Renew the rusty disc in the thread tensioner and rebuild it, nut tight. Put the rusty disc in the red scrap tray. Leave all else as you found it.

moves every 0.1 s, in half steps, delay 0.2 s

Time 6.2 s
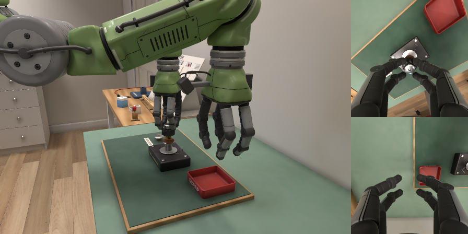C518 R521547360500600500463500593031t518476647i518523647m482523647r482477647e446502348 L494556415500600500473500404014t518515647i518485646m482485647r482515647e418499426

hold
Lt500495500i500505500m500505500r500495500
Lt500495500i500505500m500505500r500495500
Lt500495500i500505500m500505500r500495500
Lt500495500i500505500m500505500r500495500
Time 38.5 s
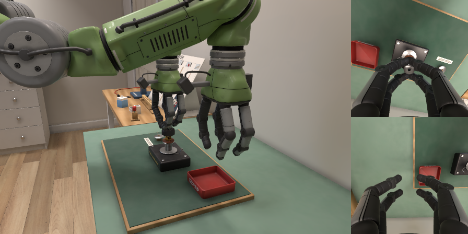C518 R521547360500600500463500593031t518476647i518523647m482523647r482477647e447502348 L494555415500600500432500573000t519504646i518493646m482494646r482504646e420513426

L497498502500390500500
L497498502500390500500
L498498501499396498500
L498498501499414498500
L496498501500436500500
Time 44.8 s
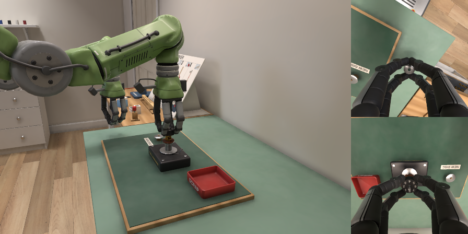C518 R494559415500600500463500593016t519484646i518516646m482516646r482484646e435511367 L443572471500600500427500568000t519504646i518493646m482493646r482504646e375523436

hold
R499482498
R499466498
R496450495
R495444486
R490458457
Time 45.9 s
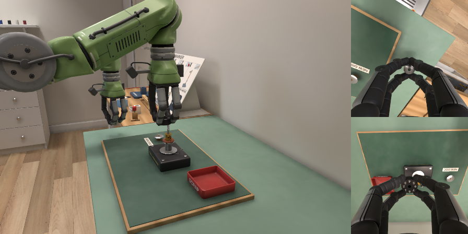C518 R491548402500600501463500593014t519485646i518516646m482516646r482484646e430508359 L443572471500600500427500568000t519504646i518493646m482493646r482504646e375523436

R481556423
R484578444
R491592469
R496594488
R499580498
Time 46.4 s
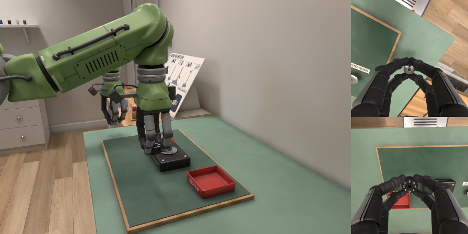C518 R486559380500600501463499593014t519485646i518516646m482516646r482484646e419515348 L443572471500600500427500568000t519504646i518493646m482493646r482504646e375523436

R497564500
R497544500
R497530500t499506498i500491497m500491497r500509497
R499516498t500502499i500497499m500497499r500503499
Rt500499500i500501500m500501500r500499500
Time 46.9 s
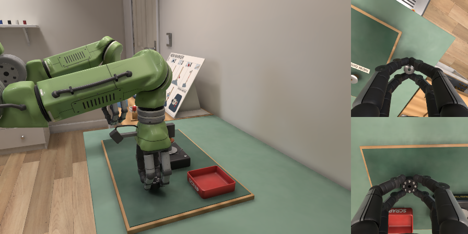C518 R486579379499600500463500593014t519485646i518515646m482516646r482484646e416522346 L443572471500600500427500568000t519504646i518493646m482493646r482504646e375523436

Rt500499500i500501500m500501500r500499500
Rt500498500i500502500m500502500r500498500
Rt500498500i500502500m500502500r500498500
Rt500494500i500506500m500506500r500494500
Rt500493500i500506500m500506500r500494500
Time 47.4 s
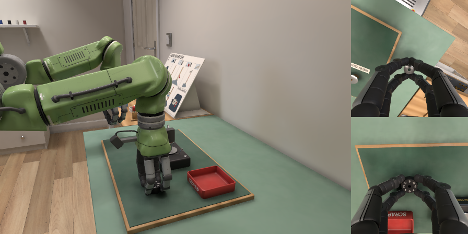C518 R486581379500600500463500593019t519483646i518518646m482518646r482482646e416522346 L443572471500600500427500568000t519504646i518493646m482493646r482504646e375523436

hold
hold
hold
hold
R497482500
R497460500e503482500 Le500502500
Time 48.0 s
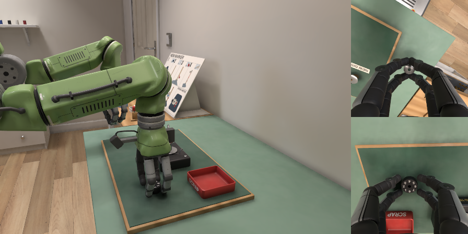C518 R486581379500600500463500593033t519475646i518524646m482524647r482476646e416522346 L443572471500600500427500568000t519504646i518493646m482493646r482504646e375523436

R499432498
R501410502t500502500i500498500m500498500r500502500
R503400513t500503499i500495499m500495499r500504499
R508400527t500502500i500499500m500499500r500502500
R516416553t500503499i500496499m500496499r500504499
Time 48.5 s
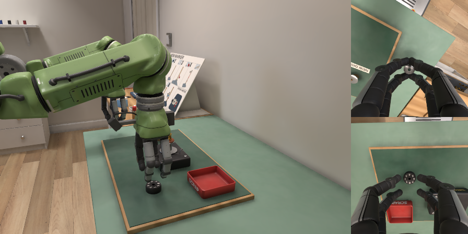C518 R486568379500600500463500593032t519476646i518524646m482524647r482476646e416518347 L443572471500600500427500568000t519504646i518493646m482493646r482504646e375523436

R526440579t500500501i500501501m500501501r500499501
R531468595
R533490601
R530502601i500501500m500501500
R528506592
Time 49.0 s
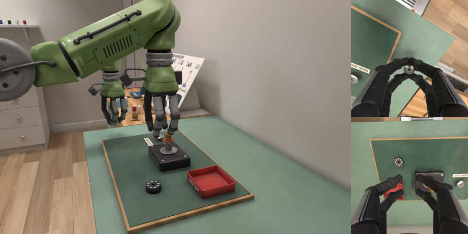C518 R491549395500600500463500593028t519478647i518522647m482522647r482478647e428509356 L443572471500600500427500568000t519504646i518493646m482493646r482504646e375523436

R521504573
R514502547
R504502522
hold
R499500498
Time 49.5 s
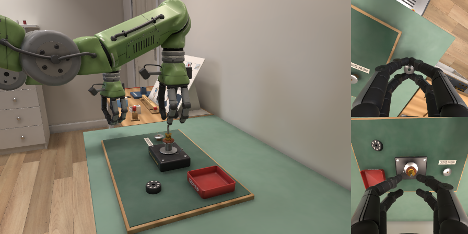C518 R498550416499600499463501593029t519478647i518523647m482523647r482478647e440506369 L443572471500600500427500568000t519504646i518493646m482493646r482504646e375523436

hold
hold
R499512498 Le504510502
R499528498
R498542497
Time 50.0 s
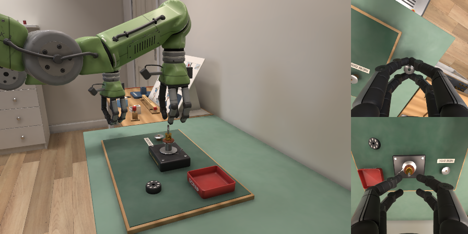C518 R498551417500600500463500593029t519478647i518523647m482523647r482478647e440506370 L443572471500600500427500568000t519504646i518493646m482493646r482504646e375523436

R499544498
R499544498
R499534498
R499518498
hold
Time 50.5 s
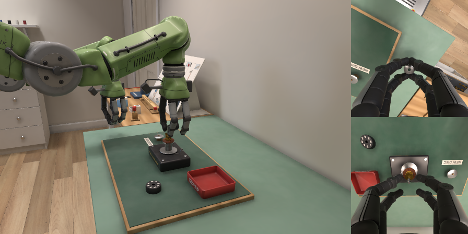C518 R498561417500600500463500593029t519478647i518523647m482523647r482478647e439511369 L443572471500600500427500568000t519504646i518493646m482493646r482504646e375524436

hold
Rt500504500i500497500m500497500r500504500
Rt500506500i500495500m500495500r500506500
Rt499506500i500495500m500495500r500506500
Rt499506500i500495500m500494500r500506500
Rt500506500i500495500m500494500r500506500
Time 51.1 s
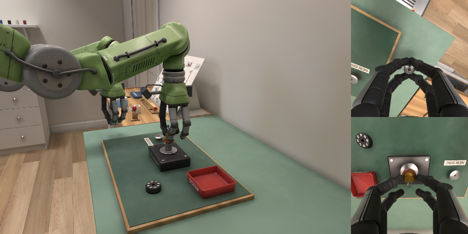C518 R498563417500600500463500593023t519481647i518520647m482520647r482480647e439512369 L443572471500600500427500568000t519504646i518493646m482493646r482504646e375524436

Rt500501500i500495500m500494500r500506500
Rt500500499i500499500m500494500r500506500
Rm500494500r500506500
Ri500500499m500494499r500506499
Rm500494499r500505499
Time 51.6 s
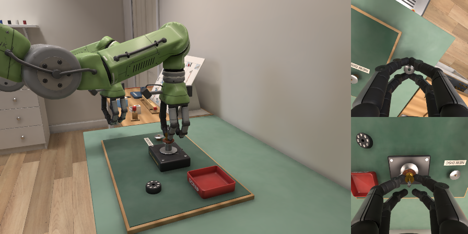C518 R498563417500600500463500593016t518484647i518516648m482512647r482489647e439512369 L443572471500600500427500568000t519504646i518493646m482493646r482504646e375524436

Rt500504499i500493498m500496498r500504498
Rt500506498i500490497m500494497r500507497
Rt500505498i500492497m500495497r500505497
Rt500506498i500493498r500505497
hold
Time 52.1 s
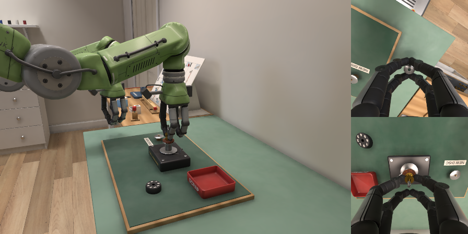C518 R498563417500600500463500593014t518485647i518515647m482507646r482494646e439512369 L443572471500600500427500568000t519504646i518493646m482493646r482504646e375524436

Ri500492498m500495498r500506498
hold
R499496498i500491497m500494498
R499482498t500506498r500507497
R499462498
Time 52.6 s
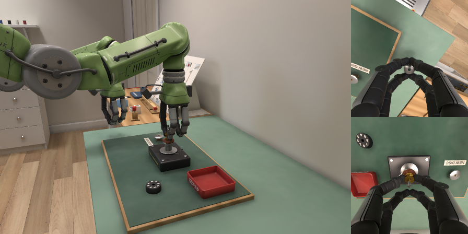C518 R498563417500600500463500593014t518485647i518515647m482507646r482494646e439512369 L443572471500600500427500568000t519504646i518493646m482493646r482504646e375524436

R497444500i500490497m500493497
R493436498
R471442495t500507497i500489496m500492496r500508496
R443458491t500508497i500488496m500491496r500509496
R415486488t500509496i500487495m500490495r500511495
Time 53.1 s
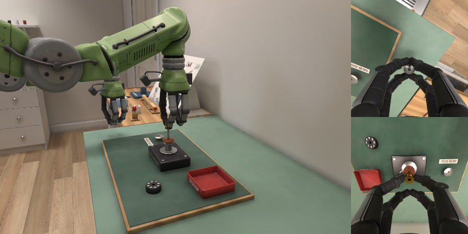C518 R498553417500600500463500593014t518485647i518515647m482507646r482494646e439509369 L443572471500600500427500568000t519504646i518493646m482493646r482504646e375524436

R399512484t500510496i500486494m500489495r500512494e431514463 Le501502502
R401542483e431526457
R416568486
R448592492i500486494
R478602497
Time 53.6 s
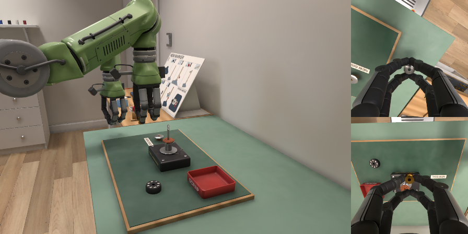C518 R477552414501600500463500593013t518486646i518515647m482506646r482495646e425511361 L442572471500600500427500568000t519504646i518493646m482493646r482504646e375524436

R493596498
R497578500
R497554500
R496534498t500507497i500489496m500491496r500509496
R498516497t500502499i500496499m500497499r500503499
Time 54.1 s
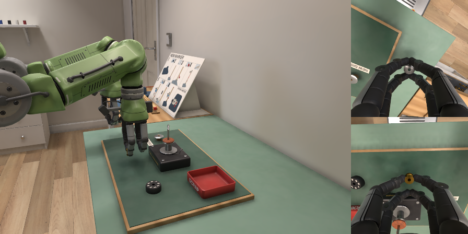C518 R470575413500600499463500593013t518486646i518515647m482506646r482495646e419522357 L443572471500600500427500568000t519504646i518493646m482493646r482504646e375525436

Rt500499500i500501500m500501500r500499500
Rt500499500m500501500r500499500
Rt500499500i500502500m500502500r500498500
R499500498t500498500i500502500m500502500r500498500
Rt500495500i500505500m500507500r500493500
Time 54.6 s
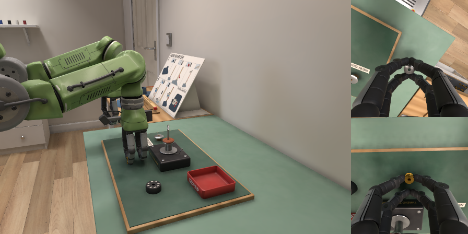C518 R470580413500600500463500593016t518484647i518516647m482508646r482493646e418523356 L443572471500600500427500568000t519504646i518493646m482493646r482504646e375525436

Rt500492500i500507500m500513500r500486500
Rt500495499i500505499m500512500r500487500
Rt500499500
Rr500496500
hold
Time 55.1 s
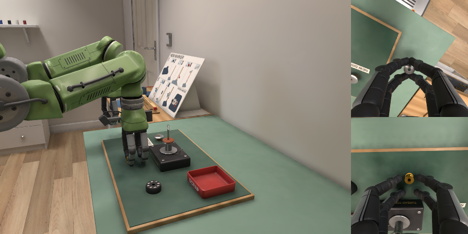C518 R470580413500600500463500593030t518476647i518522647m482519646r482482646e418523356 L443572471500600500427500568000t519504646i518493646m482493646r482504646e375525436

Rr500499500
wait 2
R499484498
R499464498
R500440500
R500420500t500502500i500498501m500499501r500502501
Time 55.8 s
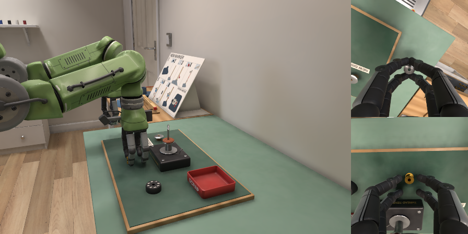C518 R470579413500600500463500593030t518477647i518523646m482522646r482477646e418523356 L443572471500600500427500568000t519504646i518493646m482493646r482504646e375525436

R507408499t500503499i500497499m500497499r500504499
R518406501t500507498i500491498m500491498r500509498
R544416504t501500500i500499500m500499500r500501500
R566434504t500498501m500502501r500497501
R580462506r500496501
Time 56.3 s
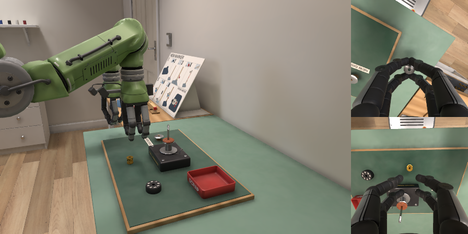C518 R472559413500600500463500593022t518481646i518519646m482519645r482482646e421517358 L443572471500600500427500568000t519504646i518493646m482493646r482504646e375525436

R583486506
R566500504
R544502501
R518502501
hold
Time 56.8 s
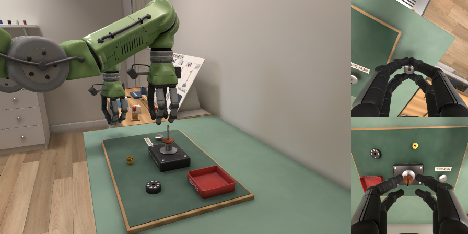C518 R491550415499600500463500593025t518479647i518520646m482520646r482479646e435508367 L443572471500600500427500568000t519504646i518493646m482493646r482504646e375525436

R499500498
hold
R499502498
R499514498
R499530498
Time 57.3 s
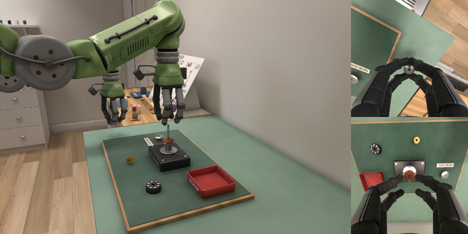C518 R494551415500600500463500593025t518479647i518521646m482521646r482479646e437508368 L443572471500600500427500568000t519504646i518493646m482493646r482504646e375525436

R499544498
R499550498
R497548500
R497538500
R499520498
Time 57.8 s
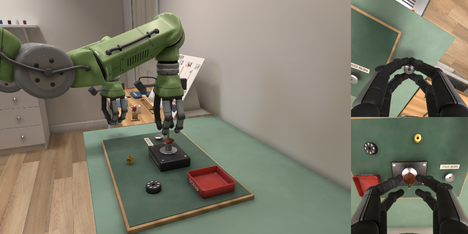C518 R494559415500600500463500593025t518479647i518521646m482521646r482479646e436512367 L443572471500600500427500568000t519504646i518493646m482493646r482504646e375525436

hold
hold
Rt500503500i500498500m500498500r500502500
R499500498t500505500i500496500m500496500r500505500
Rt500505500i500496500m500495500
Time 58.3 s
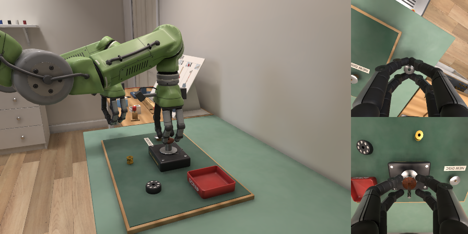C518 R494565415500600500463500593025t518479647i518520646m482521646r482479646e435515367 L443572471500600500427500568000t519504646i518493646m482493646r482504646e375525436

Rt500505500i500496500m500495500r500505500
Rt500505500i500496500m500495500r500505500
Rt500505500i500496500m500495500r500505500
Rt500505500i500496500m500495500r500505500
Rt500505500i500495500m500495500r500505500
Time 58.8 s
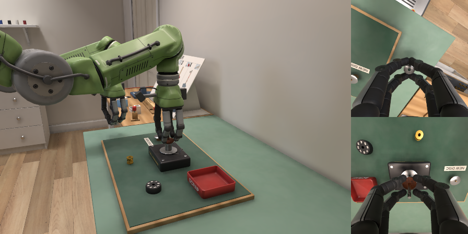C518 R494565415500600500463500593011t518488647i518515646m482514646r482486647e435515367 L443572471500600500427500568000t519504646i518493646m482493646r482504646e375525436

Rt500505500i500495500m500495500r500505500
Rt500501499i500499499m500499499r500502499
R497500500500502500500t500504498i500494497m500494497r500506497
Rt500507496i500489495m500489495r500511495
Rt500509496i500486494m500487494r500513494
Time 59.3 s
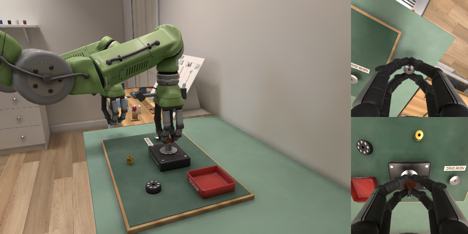C518 R494565415500600500463500593004t519492647i518512647m482510646r482490647e435515367 L443572471500600500427500568000t519504646i518493646m482493646r482504646e375525436

Rr500513494
hold
hold
R498480497
R498460497
R498444497
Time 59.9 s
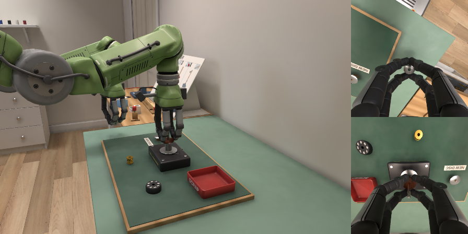C518 R494565415500600500463500593004t520492646i518512647m482508646r482491646e435515367 L443572471500600500427500568000t519504646i518493646m482493646r482504646e375525436

R498436494
R508436481
R523446464
R545470440
R563494421
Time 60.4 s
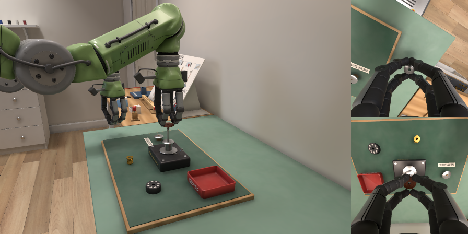C518 R495551414500600500463500593003t521493646i518513647m482508645r482493646e437509367 L443572471500600500427500568000t519504646i518493646m482493646r482504646e375525436

R571506412
R570510411
R564528415
R557548426
R540570447
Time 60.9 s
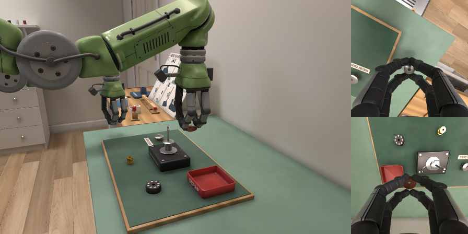C518 R510549395499600500463499593003t521493646i518513647m482508645r482493646e444506361 L443572471500600500427500568000t519504646i518493646m482493646r482504646e375525436

R524584469
R509574485
R502552496
R498526501
hold
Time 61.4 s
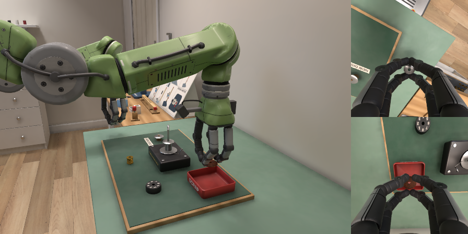C518 R520567382499600500463500593003t521493646i518512647m482508645r482493646e448512357 L443572470500600500427500568000t519504646i518493646m482493646r482504646e375525436

hold
hold
R498518501
R498538501
R498546501
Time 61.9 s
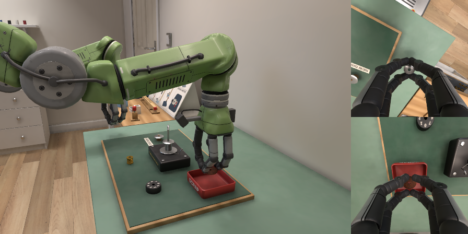C518 R520570383500600500463500593003t521493646i518512647m482508645r482493646e448513357 L443572471500600500427500568000t519504646i518493646m482493646r482504646e375525436

R500538500i500486494
R499520498t499504497i500490495m500494497r500506496
R498506497t499496499i500498498m500503499r500497499
Rt499491500i500504500m500509501r500491501
R497500500t499491501i500505501m500511502r500490502
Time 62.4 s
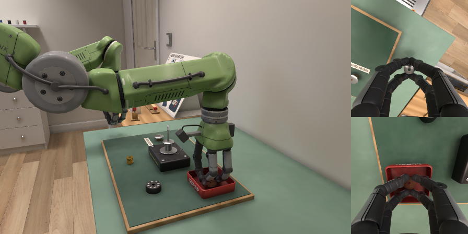C518 R521579383500600500463500593004t521493646i518512647m482507645r482493646e448515357 L443572471500600500427500568000t519504646i518493646m482493646r482504646e375525436

Rt498494501i500505501m500507502
Rr500497500
hold
hold
R499482498
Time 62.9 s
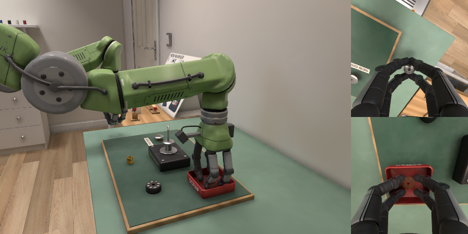C518 R520580383500600500463500593018t518483647i518517647m482517647r482483646e448515357 L443572471500600500427500568000t519504646i518493646m482493646r482504646e375525436

R499462498
R499436498
R497414502t500498500i500503500m500503500r500497501e505470504 Le501502502
R491402512t500496500i500504500m500504500r500496501
R486402524r500497500
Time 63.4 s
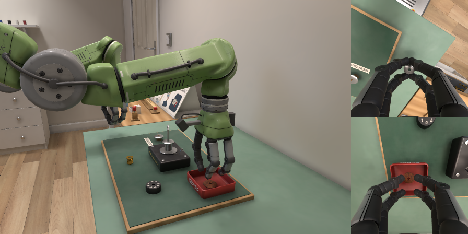C518 R521570383500600500463500593019t518483647i518517647m482517647r482483646e448514357 L443572471500600500427500568000t519504646i518493646m482493646r482504646e375525436

R474416545r500498500
R464434568
R456460584
R453480592
R451492594
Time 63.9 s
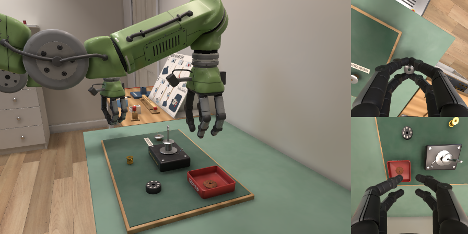C518 R515549394500600500463500593026t518479647i518521647m482521647r482479647e447506361 L443572471500600500427500568000t519504646i518493646m482493646r482504646e375525436

R450496592
R449498595
R449498595
R451498594
R450500592
